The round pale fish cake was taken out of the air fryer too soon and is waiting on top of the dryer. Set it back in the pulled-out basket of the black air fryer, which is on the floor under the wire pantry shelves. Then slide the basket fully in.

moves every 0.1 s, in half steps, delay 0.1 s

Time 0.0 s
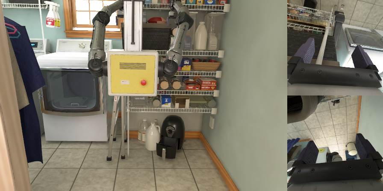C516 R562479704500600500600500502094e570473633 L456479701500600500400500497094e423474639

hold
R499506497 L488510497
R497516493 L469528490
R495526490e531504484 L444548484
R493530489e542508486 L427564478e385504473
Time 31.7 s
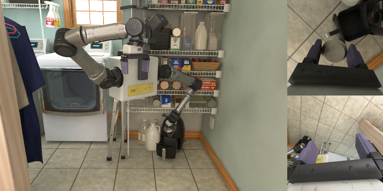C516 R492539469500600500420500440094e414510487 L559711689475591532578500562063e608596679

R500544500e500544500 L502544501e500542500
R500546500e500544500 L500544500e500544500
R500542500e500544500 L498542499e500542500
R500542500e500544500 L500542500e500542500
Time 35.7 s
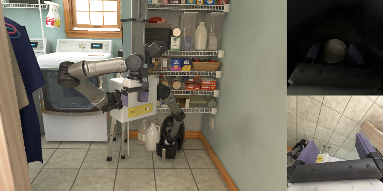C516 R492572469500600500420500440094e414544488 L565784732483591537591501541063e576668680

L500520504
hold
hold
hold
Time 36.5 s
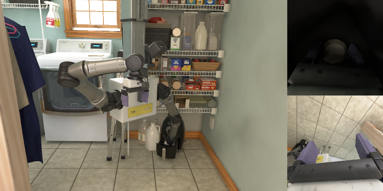C516 R492572469500600500420500440094e414544488 L566786733484591537591500541063e571671679

hold
hold
L500496500
L503478495
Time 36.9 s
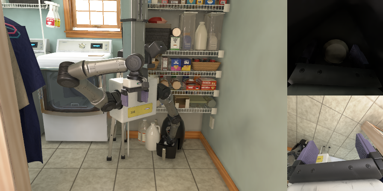C516 R491572469500600500420500440094e414544488 L565787733483591537591500541077e570672678

L505456489
L505440484
L504436482
L499432478e567430514
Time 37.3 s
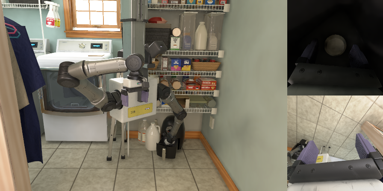C516 R492572470500600500420500440094e414544488 L566776730484591538591499541077e586659682

L497430475497500501500e563430509
L496424472
L499422468
L495426464
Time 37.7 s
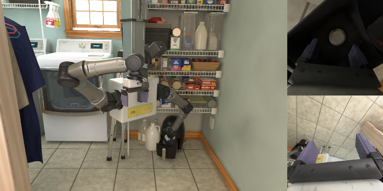C516 R491572469500600500420500440094e414545488 L565760724484592537591500541077e598644684

L486436458
L481456459
L482476468
L490490482
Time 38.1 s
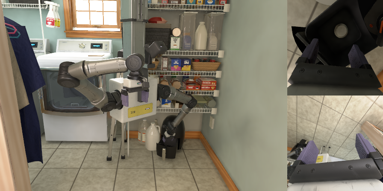C516 R492572469500600500420500440094e414545488 L562750716484592537591500541077e603635684

L497496493
hold
hold
hold
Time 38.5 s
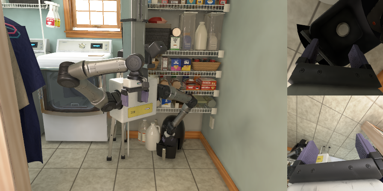C516 R492572470500600500420500440094e414545488 L562750716484592537591500541077e604635684

hold
L499502497
L499502497
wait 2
L495500485501494494460
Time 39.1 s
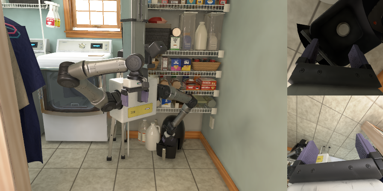C516 R492572469500600500420500440094e414545488 L562750715484592537591500541077e604635684

L492502471503486488460
L485504455504478479460
L481504448504476474500
L479504442504474472460
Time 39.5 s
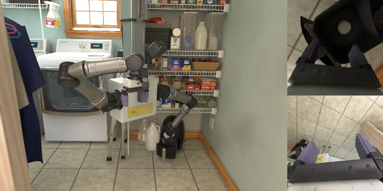C516 R492572469500600500420500440094e414545488 L560750709489592537586490550068e603636684

L481504443504474472460
L481502443504472472460
L481502443503472473460
L482504442504472472464e490534486
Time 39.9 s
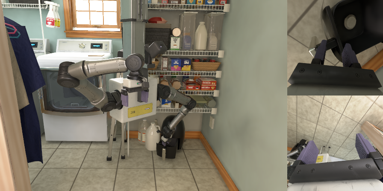C516 R492572469500600500420500440094e414545488 L556751697501592539571472565032e601641683

L479504442505474473500
L479504440505474473500
L479504442504474472500
L480512445503474473500
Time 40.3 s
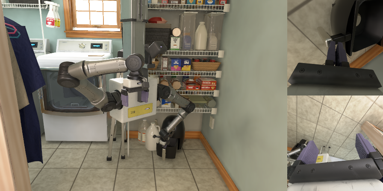C516 R492572469500600500420500440094e414545488 L552752685511590543550458576000e597649680

L483526452503476476500
L490554468503482483500
L494574487501492491500
L502566508e475538480
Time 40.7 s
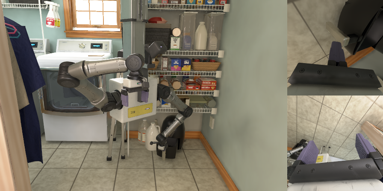C516 R492572469500600500420500440094e414545488 L549759676517587547531450581000e590660676

L508544524500500500500
L515522536
R502502501 L518508542
L520500550
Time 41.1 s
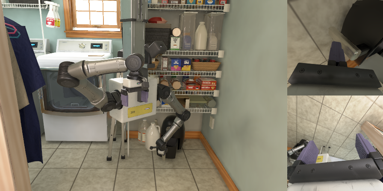C516 R492572469500600500420500440094e414544488 L551768681518586547531450581000e589662676

L525500563
L529498575
L532498581
L532496581
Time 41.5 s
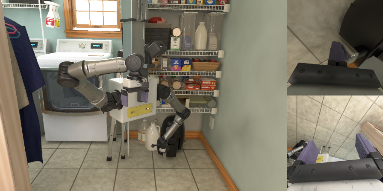C516 R491572469500600500420500440094e414545488 L555768692517587547531450581000e589658679

L530496580e503484514
L531496578
L529498577
L529498575
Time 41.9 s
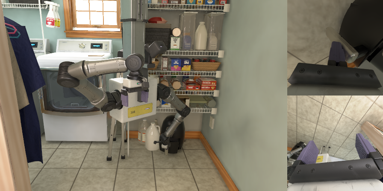C516 R491572469500600500420500440094e414544488 L561768709517587546531451581000e589654683

L527498569
L523496554
L516496538
L511498528
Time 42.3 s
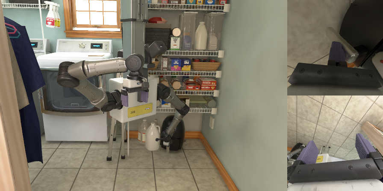C516 R491572469500600500420500440094e414544488 L566768722517587547531450581000e588653686

L511498524
L504500512
L504500512
hold
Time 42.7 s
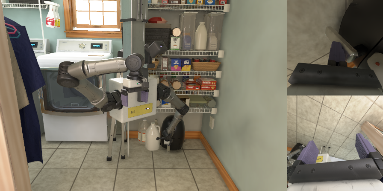C516 R491572469500600500420500440094e414544488 L567768724517587546531450581000e588652687

hold
L496498488
L484494462501500498540
L472482428501500498540e520498484
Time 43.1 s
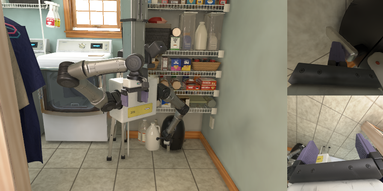C516 R492572470500600500420500440094e414544488 L566767721518587547531450581000e588652686

L464472407501500498540e525492483
L464460399500502500540e527486486
L467452413500500500540
L476456440500500500540
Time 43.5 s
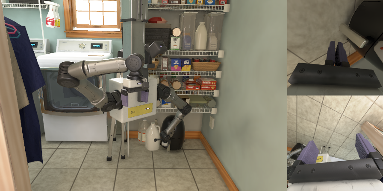C516 R491572469500600500420500440094e414545488 L559759702518586547531449581015e593650684

L485468464500500500540
L492484483500500500540
L496496491500500500540
L499500494500500500540
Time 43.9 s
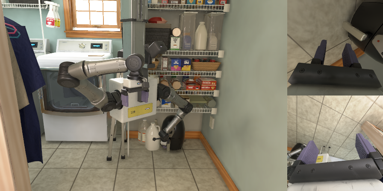C516 R492572470500600500420500440094e414545488 L557755698518586547531449581046e595648684

L499500497500500500540
L500500500500500500534
hold
hold
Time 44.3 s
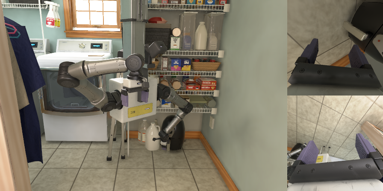C516 R492572470500600500420500440094e414545488 L557755698518586547531449581087e595648684

hold
hold
hold
hold
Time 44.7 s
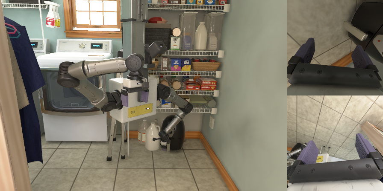C516 R492572469500600500420500440094e414545488 L557755697518586547531449581094e595648684

hold
hold
hold
hold
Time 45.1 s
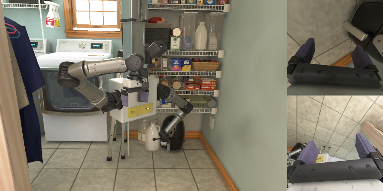C516 R492572469500600500420500440094e414545488 L557755697518586547531449581094e595648684

hold
hold
hold
hold
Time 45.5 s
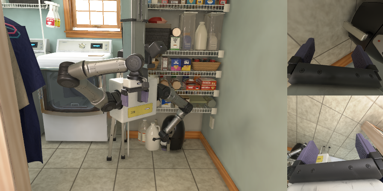C516 R492572469500600500420500440094e414545488 L557755697518586547531449581094e595648684

done
